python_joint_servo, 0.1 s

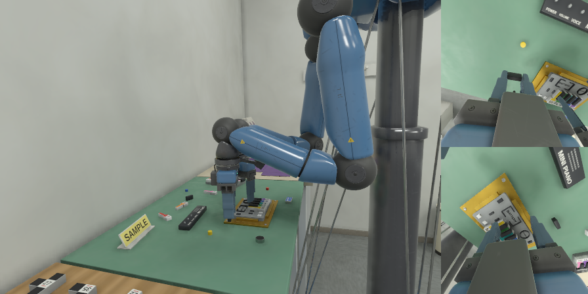R joints -46 3 108 0 -111 -23, 334 47 862, 0 0 -100, 93 -36 0, 67. L joints -1 -16 129 0 -113 12, 322 213 875, 0 0 -100, 20 -98 0, 31. Torso joints 700. Base. Camera 95 885 1161, 34 -93 -15, -94 -33 -5
right.servo_j([-0.799, 0.052, 1.891, 0.004, -1.942, -0.398])
right.gripper.move(0.067)
left.servo_j([-0.013, -0.280, 2.259, -0.002, -1.977, 0.213])
left.gripper.move(0.031)
torso.move(0.700)
base.move(0.000, 0.000, 0.000)

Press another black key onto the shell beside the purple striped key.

right.servo_j([-0.649, 0.138, 1.785, -0.001, -1.923, -0.121])
right.gripper.move(0.045)
left.servo_j([-0.167, -0.289, 2.266, -0.001, -1.974, -0.073])
left.gripper.move(0.022)
